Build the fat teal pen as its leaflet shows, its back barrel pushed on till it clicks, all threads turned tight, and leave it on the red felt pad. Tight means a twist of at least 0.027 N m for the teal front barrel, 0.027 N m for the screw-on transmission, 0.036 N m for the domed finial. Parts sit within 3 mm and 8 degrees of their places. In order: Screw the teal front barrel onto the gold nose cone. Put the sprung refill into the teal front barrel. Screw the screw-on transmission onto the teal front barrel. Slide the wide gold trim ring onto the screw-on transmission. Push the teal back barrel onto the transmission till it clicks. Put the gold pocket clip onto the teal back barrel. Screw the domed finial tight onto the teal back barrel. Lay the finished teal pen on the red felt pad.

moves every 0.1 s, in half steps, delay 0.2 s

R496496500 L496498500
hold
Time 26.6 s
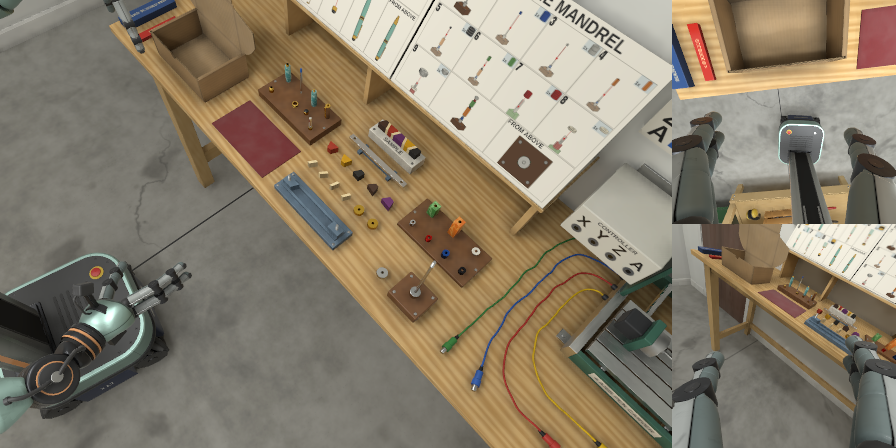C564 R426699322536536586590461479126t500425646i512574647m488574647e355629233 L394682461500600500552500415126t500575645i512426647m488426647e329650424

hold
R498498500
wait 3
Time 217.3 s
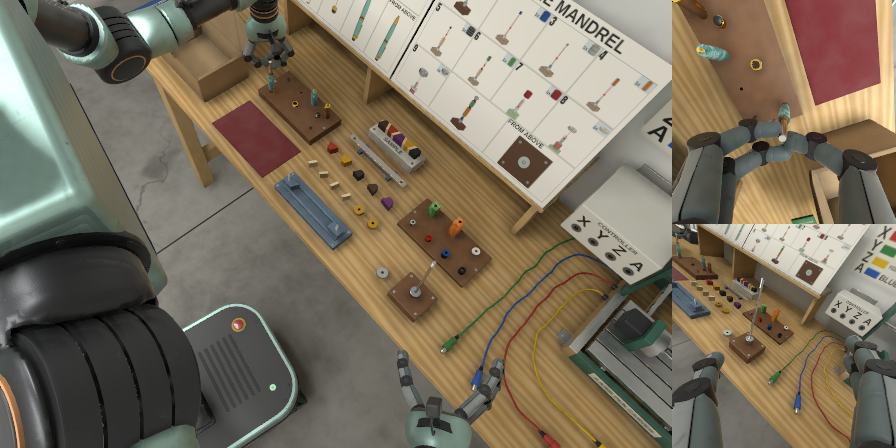C564 R554684279534536587590462480126t500425646i512574647m488574647e485614188 L471706458498600503405499470000t500508631i512490632m488501628e413643403

L498490500
hold
hold
hold
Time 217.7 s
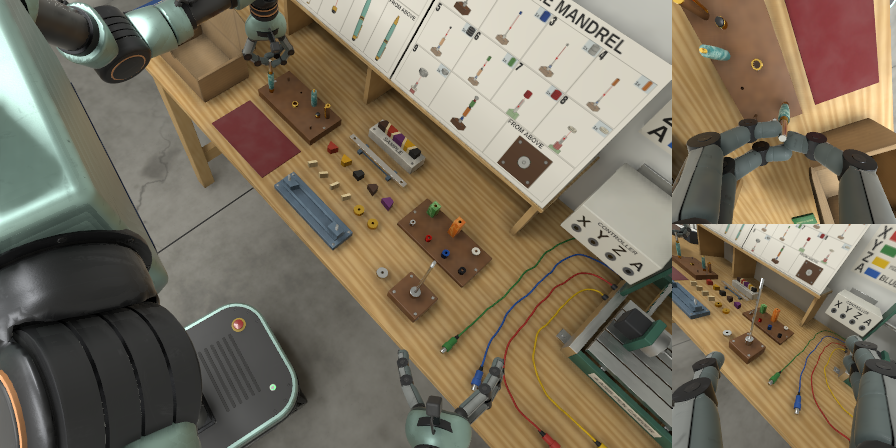C564 R554684279534536587590462480126t500425646i512574647m488574647e485614188 L471705458497600503405498470000t500508631i512490632m488501628e413643403

hold
L496498500502452498500
L494498498502406496500
L492498495502386496500
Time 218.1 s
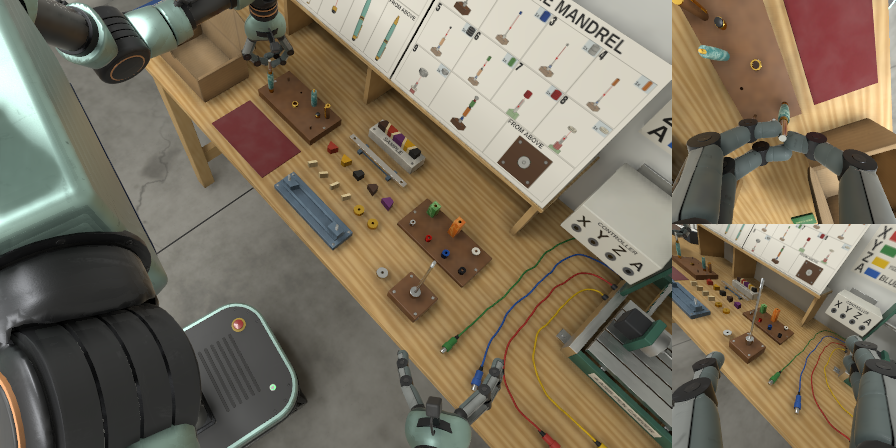C564 R554684279534536587590462480126t500425646i512574647m488574647e485614188 L471704458497600503409499459000t500508631i512490632m488501628e413643403

L494498494502384496500
L495498492502382496500
L496500494502392496500
L496504496502430498500
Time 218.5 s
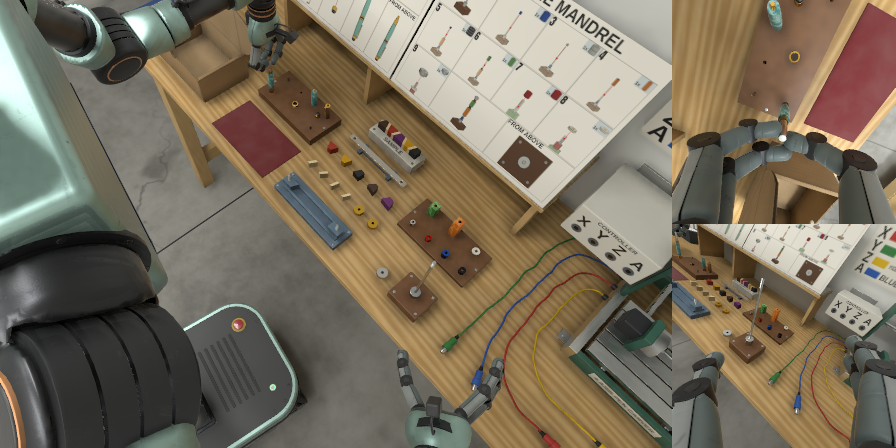C564 R554684279534536587590462480126t500425646i512574647m488574647e485614188 L470704456498600503479502402000t500508631i512490632m488501628e411644402

L498508498500480500500
L498506502500538502500
L500502504498580502500
L500502504498598502500
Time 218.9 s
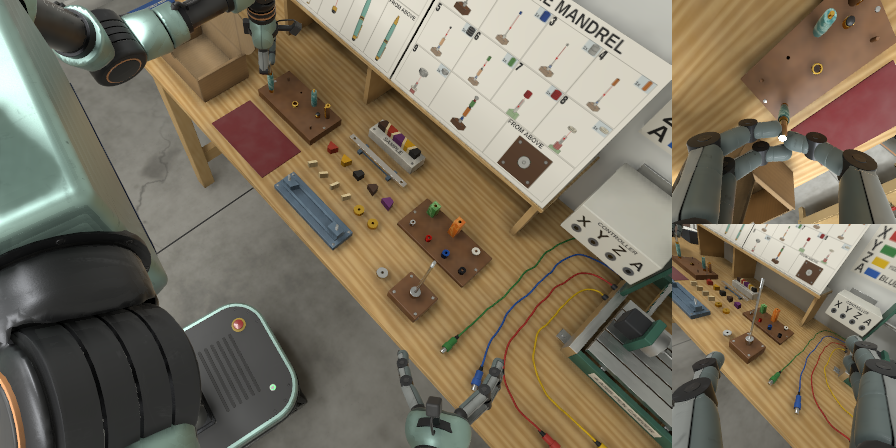C564 R554684279534536587590462480126t500425646i512574647m488574647e485614188 L470705456497600503488503401000t500508631i512490632m488501628e412644402

L500500506498604502500t500486489i500519488
L500500506498604504500
L502502504498602504500
L504502502498604504500
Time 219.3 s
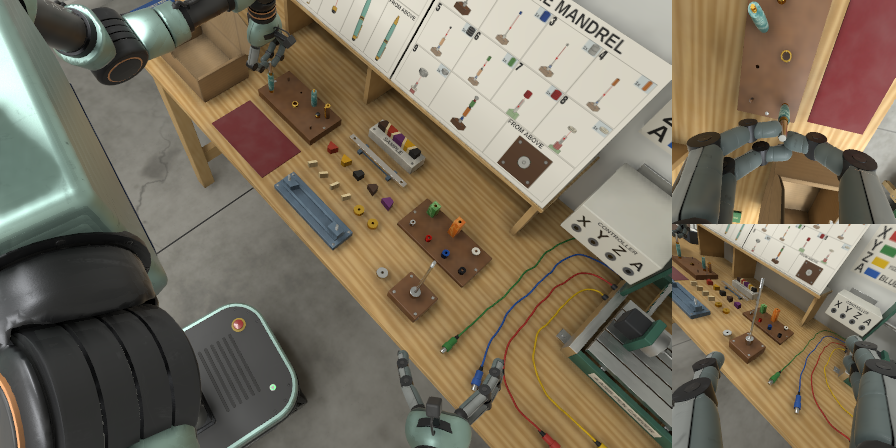C564 R554684279534536587590462480126t500425646i512574647m488574647e485614188 L470706457498600503425500434000t500508631i512490632m488501628e412644402

L502500502498596504500
L500496500498562502500
L498492500498518500500
L496490500500462498500
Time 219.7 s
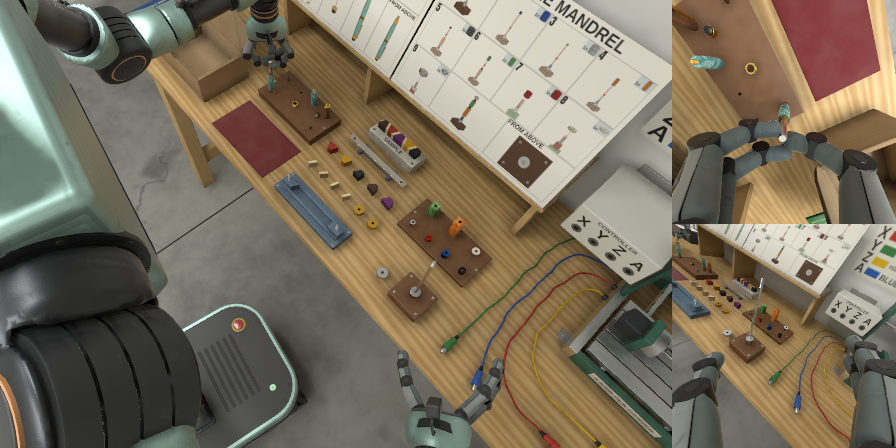C564 R554684279534536587590462480126t500425646i512574647m488574647e485614188 L471705458498600503400498492000t500508631i512490632m488501628e414643403

L494490500502420498500
L492496495504402498500
L492498495504398498500
L494498494502396496500
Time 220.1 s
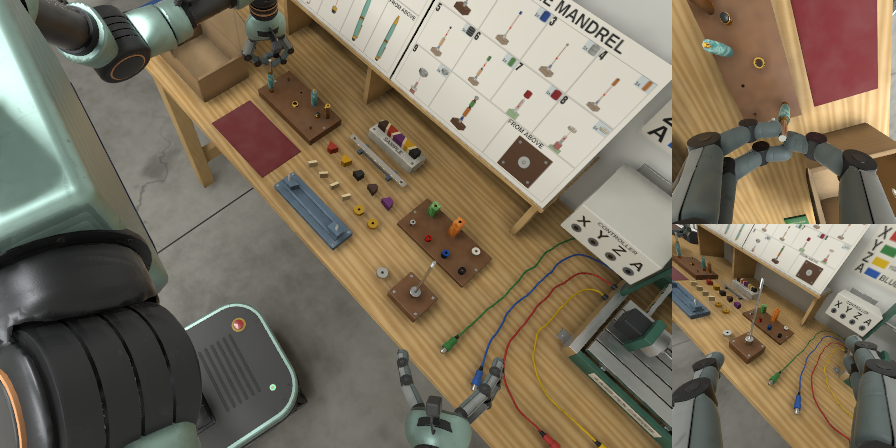C564 R554684279534536587590462480126t500425646i512574647m488574647e485614188 L471704457497600503414499448000t500508631i512490632m488501628e413643403

L496498496502398496500
L496500496502398496500
L496500494502404496500
L496504496502438498500
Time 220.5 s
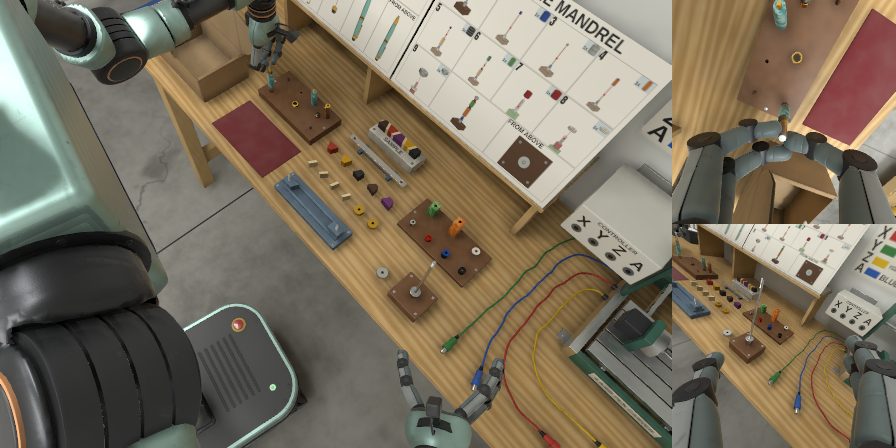C564 R554684279534536587590462480126t500425646i512574647m488574647e485614188 L470705456497600503481502402000t500508631i512490632m488501628e412644402

L498508498500482500500
L498506502500538500500
L498502504498580502500
L498502504498600504500
